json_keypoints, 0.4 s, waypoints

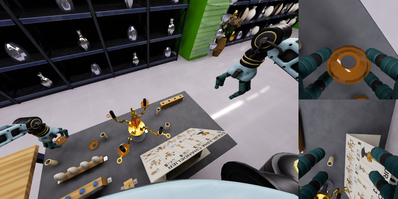R 399 -431 400, 0 0 -100, -94 -34 0, 58, tips 18 -37 131, 19 37 131, -19 37 131, -19 -37 131. L 429 495 90, 0 0 -100, 91 -41 0, 42, tips 18 30 131, 19 -29 131, -19 -29 131, -19 29 131. Base. Head -10 50. Camera 128 -13 736, 63 -11 -77, -17 -98 0
{"right": {"points": [398.6, -431.7, 520.3, 435.7, -417.9, 400.5, 362.2, -444.4, 400.2], "thumb": [18.3, -37.4, 130.8], "index": [18.6, 36.9, 131.1], "middle": [-18.6, 37.5, 131.2], "ring": [-18.6, -36.9, 130.8]}, "left": {"points": [428.5, 494.4, 209.8, 457.4, 481.9, 89.9, 400.6, 507.5, 89.7], "thumb": [18.4, 29.6, 130.8], "index": [18.6, -28.9, 131.0], "middle": [-18.6, -28.5, 130.8], "ring": [-18.6, 29.4, 131.0]}, "base": [0.0, 0.0, 0.000], "head": [-0.174, 0.874]}

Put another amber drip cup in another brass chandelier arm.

{"right": {"points": [398.8, -431.8, 520.4, 436.0, -417.9, 400.6, 362.3, -444.5, 400.2], "thumb": [18.3, -37.5, 130.8], "middle": [-18.6, 38.2, 131.2], "ring": [-18.6, -37.5, 130.8]}, "left": {"points": [455.1, 365.1, 305.4, 475.7, 353.9, 185.4, 432.5, 373.3, 185.5], "thumb": [18.2, 22.2, 129.4], "index": [18.6, -15.0, 127.5], "middle": [-18.6, -15.8, 127.2], "ring": [-18.6, 16.0, 127.6]}}
